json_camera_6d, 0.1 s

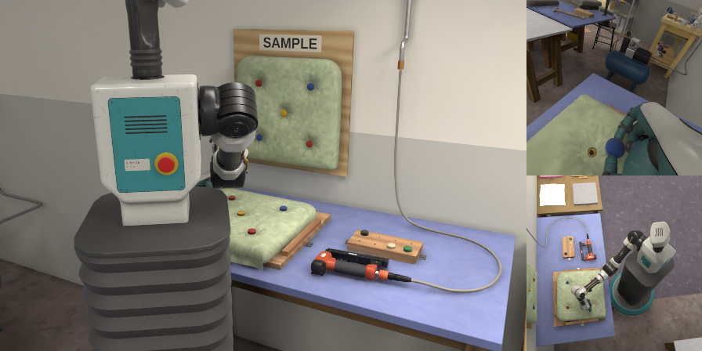R -219 108 1758, -11 99 0, -93 -10 34, 12, tips 17 28 107, 17 65 108, 6 44 67, -10 42 60, -21 40 54. Base. Camera 749, -1 -95 -32
{"arm": {"position": [-0.219, 0.108, 1.758], "rotation": [-0.338, -0.040, -0.940, -0.935, -0.102, 0.341], "gripper": 0.012, "thumb": [0.017, 0.028, 0.107], "index": [0.017, 0.065, 0.108], "middle": [0.006, 0.044, 0.067], "ring": [-0.010, 0.042, 0.060], "little": [-0.021, 0.040, 0.054]}, "base": [0.000, 0.000, 0.000]}

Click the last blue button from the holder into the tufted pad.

{"arm": {"position": [-0.223, 0.108, 1.758], "rotation": [-0.324, -0.036, -0.945, -0.940, -0.101, 0.326], "gripper": 0.008, "thumb": [0.017, 0.031, 0.105], "index": [0.018, 0.062, 0.107], "middle": [0.006, 0.044, 0.067], "ring": [-0.010, 0.042, 0.060], "little": [-0.022, 0.041, 0.054]}, "base": [0.000, 0.000, 0.000]}
